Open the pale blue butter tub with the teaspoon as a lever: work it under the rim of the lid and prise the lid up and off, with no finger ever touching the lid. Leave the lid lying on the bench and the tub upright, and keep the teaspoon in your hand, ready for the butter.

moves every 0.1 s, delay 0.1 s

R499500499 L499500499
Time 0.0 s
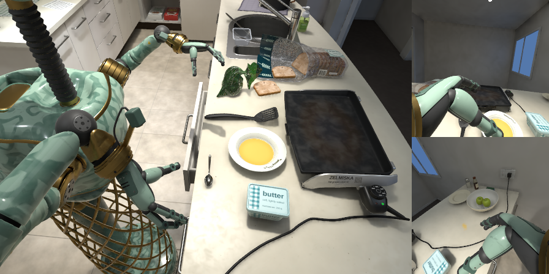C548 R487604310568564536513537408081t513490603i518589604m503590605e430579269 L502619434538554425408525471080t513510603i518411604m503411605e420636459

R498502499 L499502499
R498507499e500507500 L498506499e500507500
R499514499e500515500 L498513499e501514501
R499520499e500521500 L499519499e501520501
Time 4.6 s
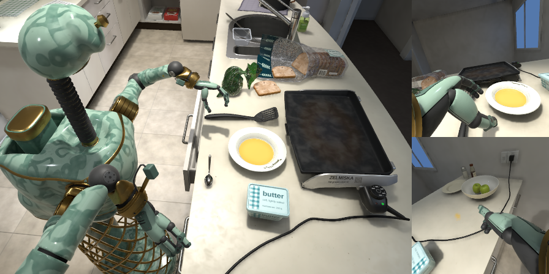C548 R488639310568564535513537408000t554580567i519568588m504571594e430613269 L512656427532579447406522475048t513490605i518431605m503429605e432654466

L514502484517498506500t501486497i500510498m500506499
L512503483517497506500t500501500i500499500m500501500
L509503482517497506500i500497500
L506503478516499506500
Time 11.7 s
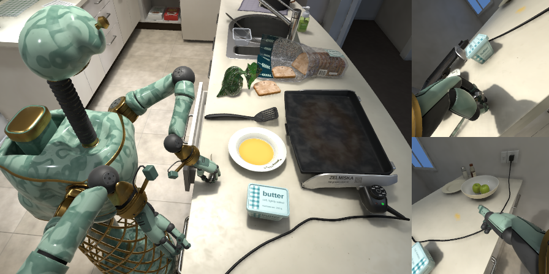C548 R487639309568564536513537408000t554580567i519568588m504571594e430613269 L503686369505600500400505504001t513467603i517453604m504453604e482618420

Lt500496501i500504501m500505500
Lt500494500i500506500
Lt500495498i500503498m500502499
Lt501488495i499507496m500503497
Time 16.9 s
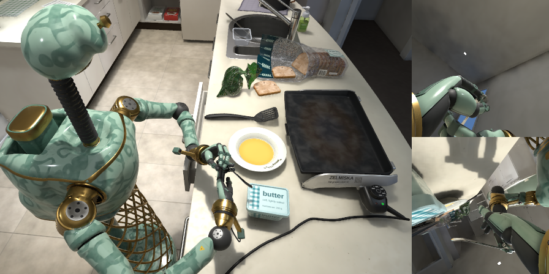C548 R526653355572478566438521575000t554580567i519568588m504571594e463661280 L509643352513475404433569473000t513467604i518454605m504456605e473671438

hold
hold
R498500500
L498499500
hold
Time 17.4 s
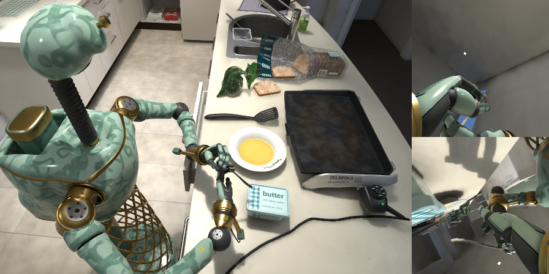C548 R526653355572478566438521575000t554580567i519568588m504571594e463661279 L509643352513475404433569473000t513467604i518454605m504456605e473671438

Lt501487495i500505498
hold
R499499501
R505497502500500499500
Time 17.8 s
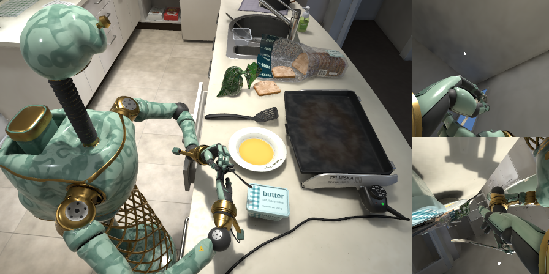C548 R526653355572478566438521575000t554580567i519568588m504571594e463661279 L509642352513475404433569473000t513467604i518454605m504456605e473671438

R512495503e511501513
R514494504500501499500e512501515
R513494504499501499500e511499514
R511495503e510496512
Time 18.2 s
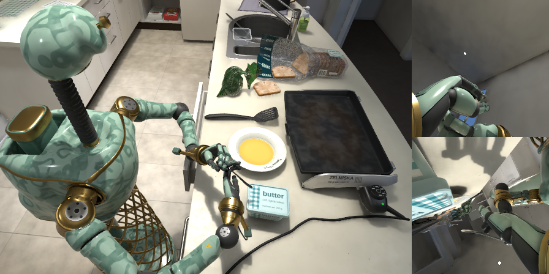C548 R531651356572477565439522576000t554580567i519568588m504571594e466661283 L509642352513475404433569473000t513467604i518454605m504456605e473671438

R509496502
R505497502
R500499501
hold
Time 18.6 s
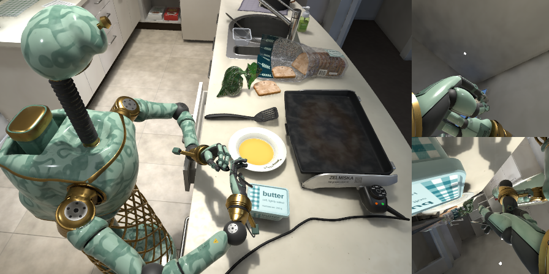C548 R535649357572478565439523576000t554580567i519568588m504571594e469660287 L509642352513475404433569473000t513467604i518454605m504455605e473671438

Ri500492496m500491496
Ri499489494m500488493
Ri499489494m500489493
Ri500491493m500490492
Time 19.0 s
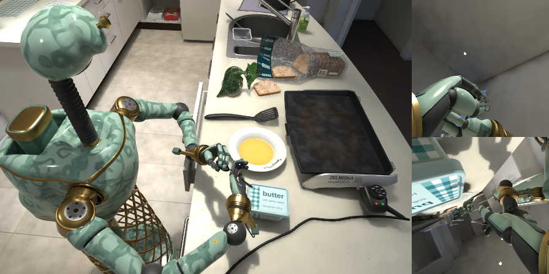C548 R535649357572478565439523576000t554580567i519559583m504561588e469660287 L509642352513475404433569473000t513467604i518454605m504455605e473671438

Ri500492492m500491492
Ri500493492m500492491
Ri500494492m500493491
Ri500495491m500494491 Li499504499
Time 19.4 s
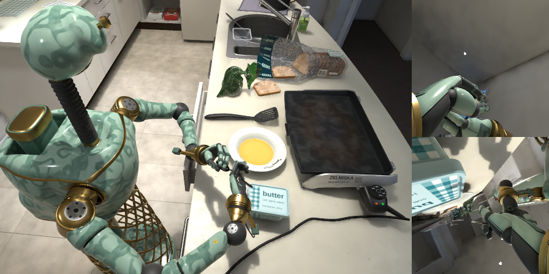C548 R535649357572478565439523576000t554580567i519549574m504550578e469660287 L509642352513475404433569473000t513467604i518454605m504455605e473671438

Ri500495491m500494490
Ri500495491m500495490
Ri500496491m500495489
Ri500501500m500501500
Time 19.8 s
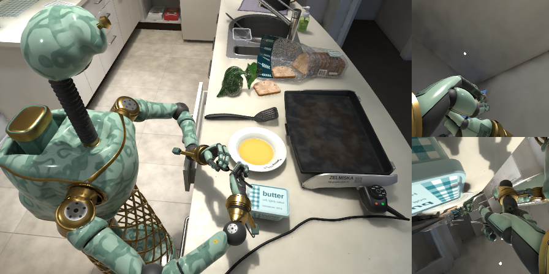C548 R535649357572478565439523576000t554580567i519542562m504543565e469660287 L509642352513475404433569473000t513467604i518454605m504455605e473671438

Rt499501500i500500499m500500499
Rt498501499i500500497m500500497
Rt497502499
Ri500500494m500500494
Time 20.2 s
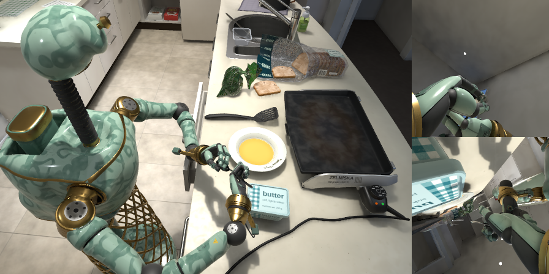C548 R535649357572478565439523576000t552581567i519542558m504542561e469660287 L509642352513475404433569473000t513467604i518454605m504455605e473671438

Rt496502499i501501494m500500493
Ri501501494m500501494
Ri501502494m500502493
Rt500499500i500502494m500502493
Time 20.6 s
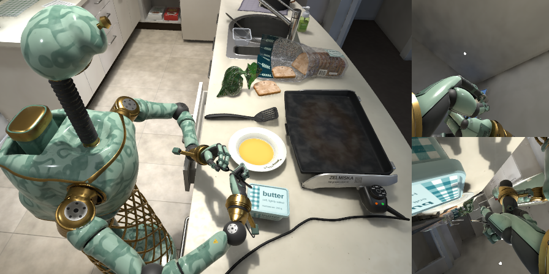C548 R535649357572478565439523576000t549583566i520542552m504542554e469660287 L509642352513475404433569473000t513467604i518454605m504455605e473671438

Rt503498501i500502494m500502493
Rt506497501m500503493
Rm500503494
Rm500504495 Lt500490497i500504499m500503499
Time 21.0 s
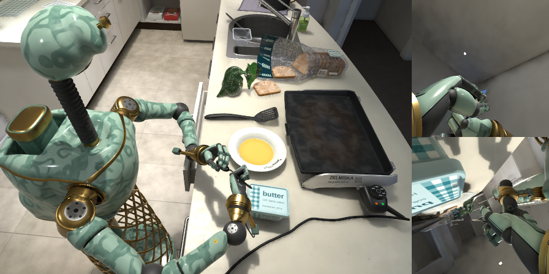C548 R535649357572478565439523576000t552582566i519541549m504540548e469660287 L509642352513475404433569473000t513467604i518454605m504455605e473671438

Lt500496499i500502500m500501500
Lt500501500i500499500m500499500
Rm500505498 Lt500502500i500498500m500498500
Lt500502500i500496500m500496500
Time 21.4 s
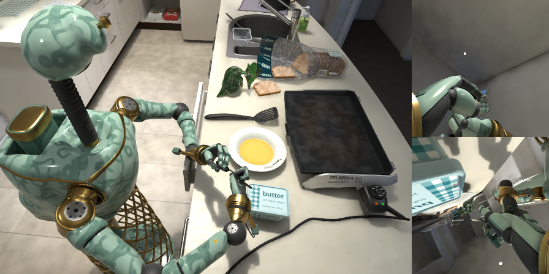C548 R535649357572478565439523576000t553581566i519541549m504539545e469660287 L509642352513475404433569473002t513469605i518453605m504455605e473671438

Lt500503500i500496500m500495500
Lt500510499i500488499m500488500
Lt500511499i500489500m500488500
hold
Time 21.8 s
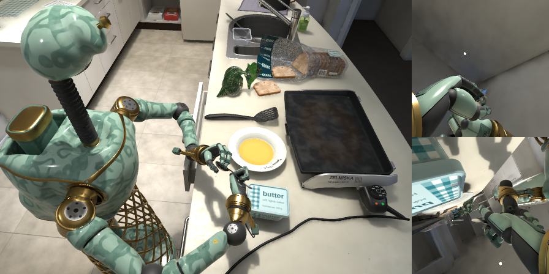C548 R535649357572478565439523576000t554580566i519540549m504538545e469660287 L509642352513475404433569473017t513475605i518445605m504446605e473671438

Lt500505500
hold
hold
L498499501t500503500i500497500m500497500
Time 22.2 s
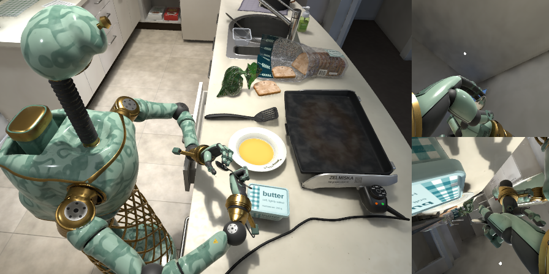C548 R535649357572478565439523576000t554580566i519540548m504538545e469660287 L509642352513475404433569473030t513482604i518439605m504440605e473671438

L490495506t500505500i500495500m500495500
L482491511t500503500i500497500m500497500
R497500495499503502500 L480493513501500502500t500510500i500491500m500490500e489498515
R496500488497507504500 L484500512502501505500t500517500i500484500m500483500
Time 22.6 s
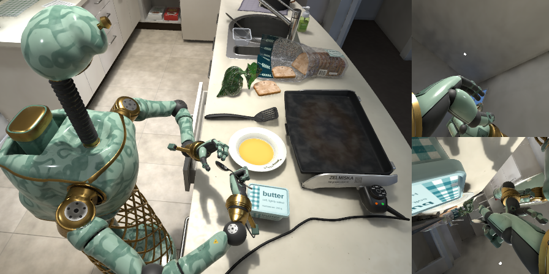C548 R535649356573478565439523576000t554580566i519540548m504538545e469660287 L505640355514476404433569473038t513486604i518435605m504436605e472670441

R494501482496510506500 L494511507504501510500t500523499i500478499m500477500
R493502477494513508500 L504521501507501515500i500483499m500483500
R494502474493514510500 L509527498508502516500
R494502473494514510500 L511528498508502516500
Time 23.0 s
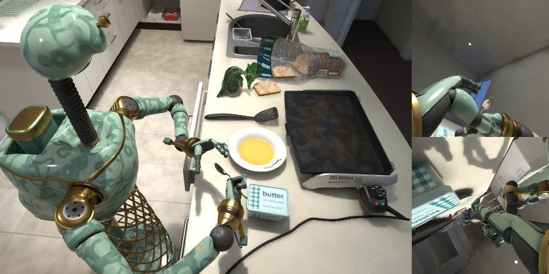C548 R533651348584491553450523584000t554580566i519540548m504538545e463656278 L504647358516486402421558479080t512509604i518412605m504412606e467669447

R494502474494515509500 L512528498508502517500
R494502476493515510500 L511526498507501517500
R494502476493514510500 L509522497505497514500
R495502476493514510500 L507518497504491511500
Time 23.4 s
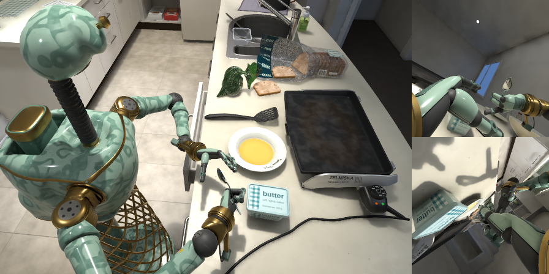C548 R532652335594508533466525591000t554580566i519540548m504538545e455644270 L509659356515500401409538486080t512510603i518413605m504411606e467667448

R496503476494514510500 L505515496502487510500
R496503476494515509500 L504512496501484508500
R497504479492514503500 L503511496501483507500
R498504483490512496500 L502510496500483508500e507518475
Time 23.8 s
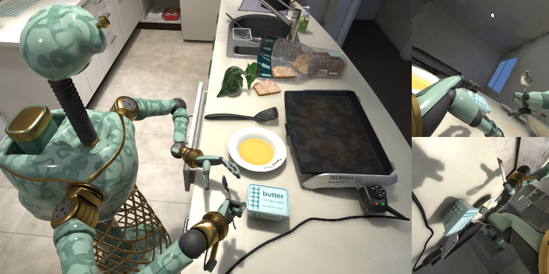C548 R531654324597522510483531593000t554580566i519540548m504538545e449633267 L513666355535506406409526468080t512510603i518413605m504411606e471669443

R498504488490509493500e496494500 L502510496500484507500
R498504492491508491500 L503509497500485506500
R499505491491509490500 L504509496500485507500
R500504489490509489500 L504509495500484507500
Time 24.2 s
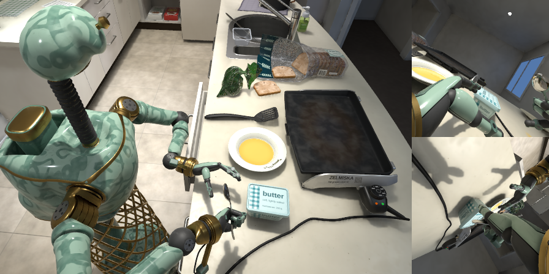C548 R530656318599511494500546589000t554580566i519540548m504538545e446630266 L515670353555511417417517447080t512510603i518413605m504411606e473676432

R500503488489509488500 L504509495500483507500
R500504488488509487500 L504509495500483507500
R501504489488510488500 L504510495500483507500
R501504489489510488500 L504510496500483507500
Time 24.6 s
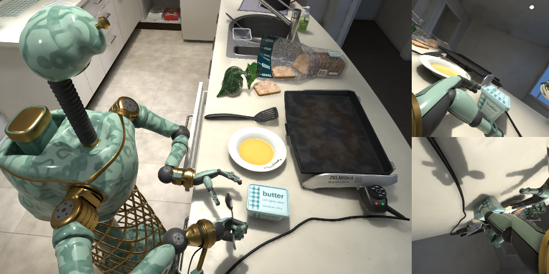C548 R531657311598491480521558579000t554580566i519540548m504538545e446638265 L518675351572518433431508428080t512510603i518413605m504411606e475681417

R501504489489509488500 L504509496500484507500
R501504489489509488500 L504508495499484507500e493504467
R501504489489509488500 L503507496499487506500e490505472
R501505489488509488500 L501505498500491504500e492504481
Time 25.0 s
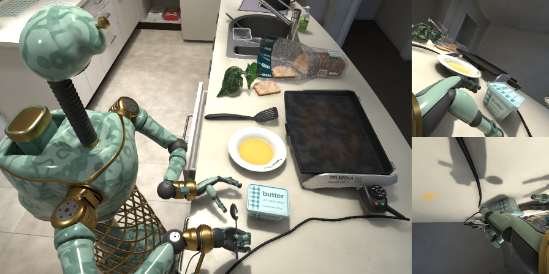C548 R532658306591470470542564564000t554580566i519540548m504538545e448643265 L520679349584526453451502413080t512510603i518413605m504411606e473683403

R501505489488510488500 L500503500500495502500e495502489
R502504489489510488500 L500501501500498501500
R502504488489509489500
R502505488489509490500
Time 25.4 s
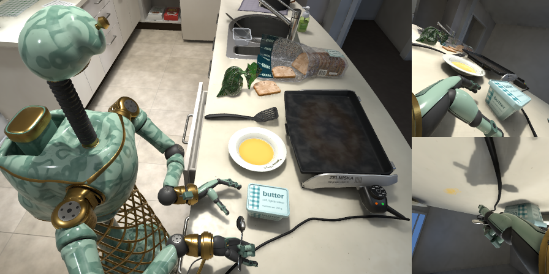C548 R532660300579449465562564546000t554580566i519540548m504538545e451648267 L521680348586529459457500410080t512510603i518413605m504411606e471684397

R501504491492507491500
R500502494495505494500
R499501498497503497500
hold
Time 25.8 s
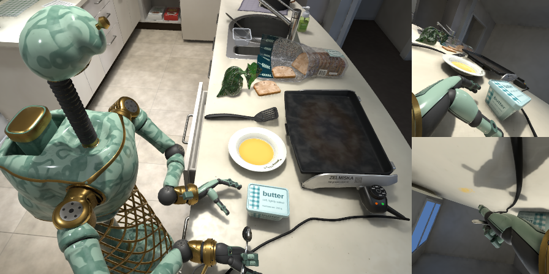C548 R533661296569437464572561533000t554580566i519540548m504538545e453651269 L521680348586529458456500410080t512510603i518413605m504411606e471684397

hold
R499499501
hold
hold
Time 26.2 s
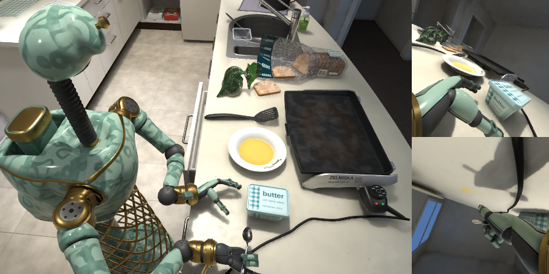C548 R533661296568437464573561532000t554580566i519540548m504538545e454652269 L521680348586529458456500410080t512510603i518413605m504411606e471684397

hold
R499499502 L499500502
hold
hold
hold
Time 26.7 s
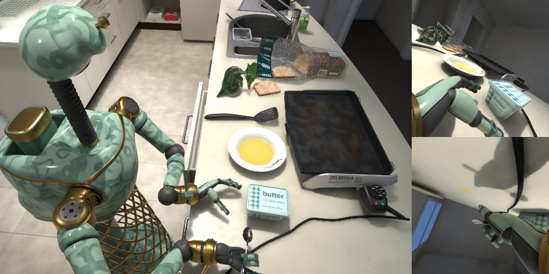C548 R533661296569437464573561532000t554580566i519540548m504538545e454652269 L521680349586529458456500410080t512510603i518413605m504411606e471684397

Lt500501500i500497499m500499500
Lt500506498i500491496m500496498
Lt499513493i500484491m500489493
Lt500517488i500481487m500483488
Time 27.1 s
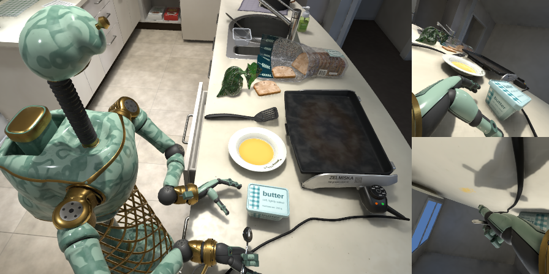C548 R533661296569437464573561532000t554580566i519540548m504538545e454652269 L521680349586529458456500410080t512512603i518410604m504410605e471684397

Lt499515488i500482487m500483488
Li500491491
Lt501504496
hold
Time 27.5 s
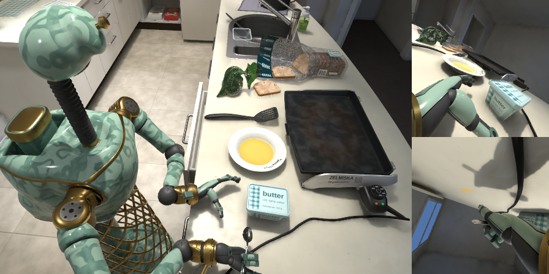C548 R533661296569437464573561532000t554580566i519540548m504538545e454652269 L521680349586529458456500410080t512530590i518390591m504391592e471684397

hold
Le504497500
Le510490502
Le514485502
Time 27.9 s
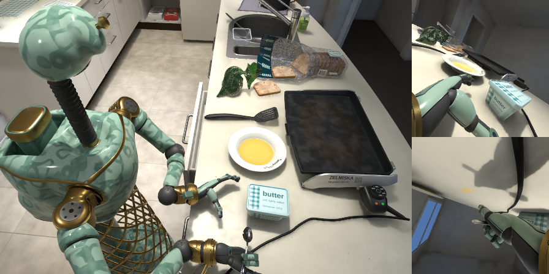C548 R533661296569437464573561532000t554580566i519540548m504538545e454652269 L521680349586529458456500410080t513531589i518390590m504389591e471684397

L500500501t500499501i500502502m500503502e514484501
L504501500500497500500t500492508i500511509m500511509e509488495
L509501499500492500500t500488509i500512509m500512509
L514502498499488500500t500490507i500512508m500511507
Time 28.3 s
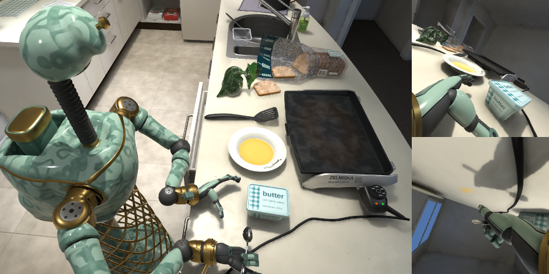C548 R533661296569437464573561532000t554580566i519540548m504538545e454652269 L522681349587529460458501409080t513529591i518393593m504393594e476678397

L518503497499486500500t500493504i500506504
L519504498500488501500i500503502m500503502
L517504498500491501500m500501500
L516503498500493500500t500498500i500508503m500505502
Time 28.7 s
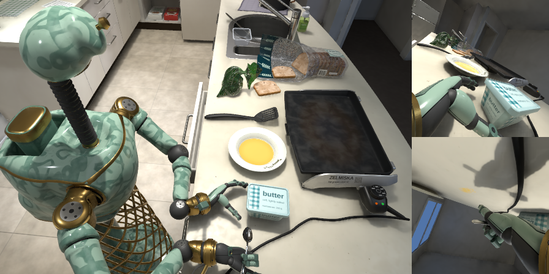C548 R533661296569437464573561532000t554580566i519540548m504538545e454652269 L530682347593529477476500403080t513518599i518404600m504404601e475675388

L516503498500495500500t500504498i500501500m500500501
L510502500500497500500t500499500i500499500m500499500
Lt500490503i500504501m500502500
Lt499500500i500498499m500499499
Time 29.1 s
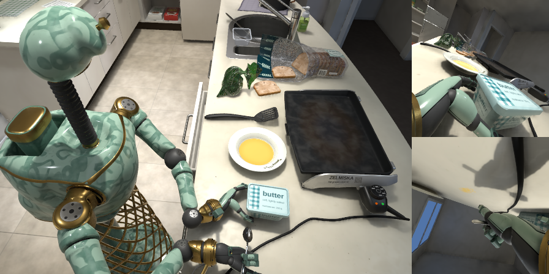C548 R533661296569437464573561532000t554580566i519540548m504538545e454652269 L537683346594529485484500401080t513518599i518406601m504405602e473671380

Lt500499501i500502501m500502501
Lt500491503i500507503m500505502
Lt500497502i500503502m500504503
Lt500498501i500502501m500503502
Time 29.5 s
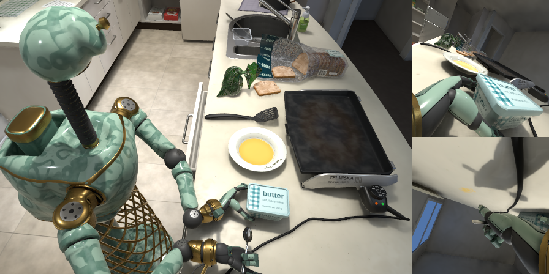C548 R533661296569437464573561532000t554580566i519540548m504538545e454652269 L537683346594529485484500401080t513512602i518410603m504407603e473671380

Lt500500501i500501501m500503501
Lt500498501m500505500
Li500502501m500505500
L499500502t500501499i500499499m500506500
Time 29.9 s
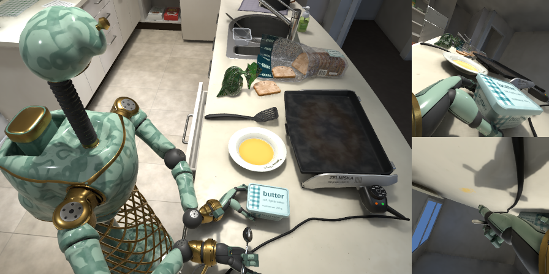C548 R533661296569437464573561532000t554580566i519540548m504538545e454652269 L537683346594529485484500401080t512511603i518411604m504412605e473671380

Lm500506500
Lm500506500
Lt500502499m500506500
Lm500506501
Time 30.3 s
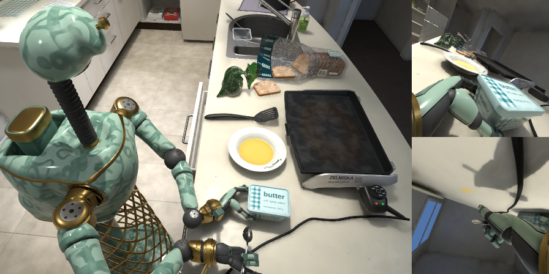C548 R533661296569437464573561532000t554580566i519540548m504538545e454652269 L537684346594529485484500401080t512511602i518413605m504420605e473671380

Lm500505501
Lt500502500m500505500
Lm500505500
Lm500505500
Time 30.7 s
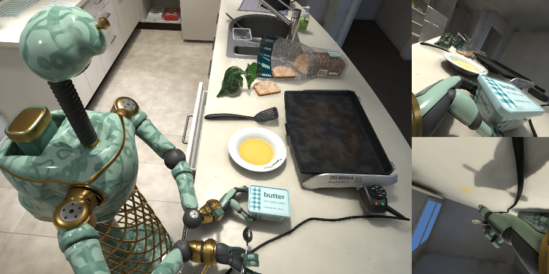C548 R533661296569437464573561532000t554580566i519540548m504538545e454652269 L537684346594529485484500401080t512514602i518413605m504426606e473671380

Lt501488504i500506502m500503500
Lt501474505i500515503m500506499
Lt501463504i500522503m500510498
Lm500514497
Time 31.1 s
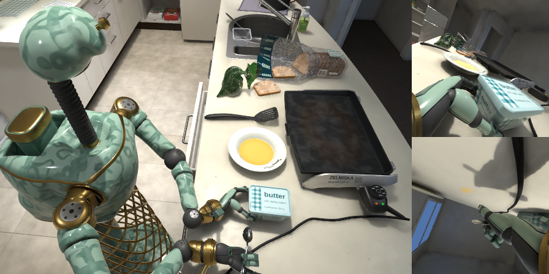C548 R533661296569437464573561532000t554580566i519540548m504538545e454652269 L537684346594529485484500401075t513510603i517419607m504426606e473671380

Lt501466502i500520500m500519496
hold
Li500518499m500519496
Li500515500
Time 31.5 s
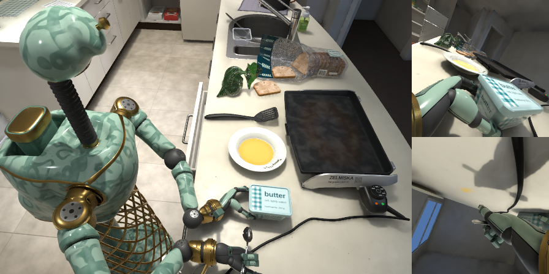C548 R533661296569437464573561532000t554580566i519540548m504538545e454652269 L537684346594529485484500401069t512508604i518424607m504427606e473671380

hold
L498498502
hold
L498499503
hold
L498499502
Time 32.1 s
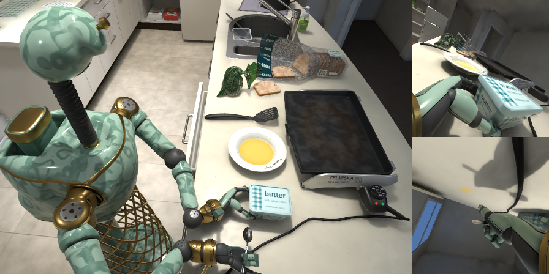C548 R533661296569437464573561532000t554580566i519540548m504538545e454652269 L537683346594529485484500401069t512507604i518424607m504426606e474671381

hold
L496499501499501500500
L493499500499504500500
L489499499500506499500
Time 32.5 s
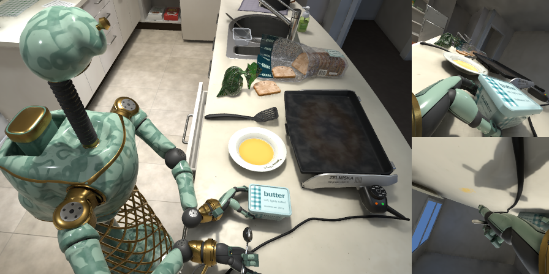C548 R533661296569437464573561532000t554580566i519540548m504538545e454652269 L536683346594530483483500401069t512507604i518424607m504426606e474671381

L485499498500508499500
L484500498499508500500
L487500498500507500500
L491500499500505500500
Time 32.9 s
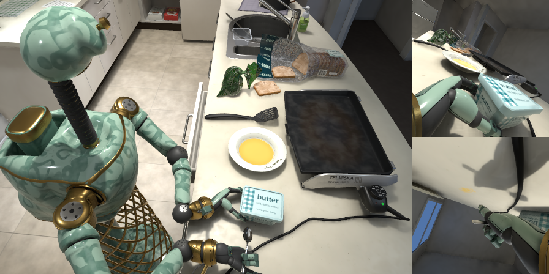C548 R533661296569437464573561532000t554580566i519540548m504538545e454652269 L530683344592529473472499404069t512507604i518424607m504426606e475675386

hold
R499502502 L498501501
R499509503 L499502501
R499512503500499499500 Lt501468502
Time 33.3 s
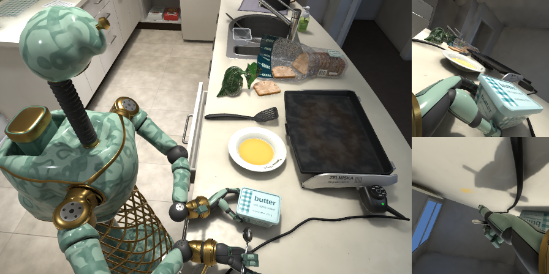C548 R533662296568437464573561532000t554580566i519540548m504538545e454652269 L529684344591529470469500405069t512507604i518424607m504426606e475676388

hold
hold
hold
R500500509498501501500
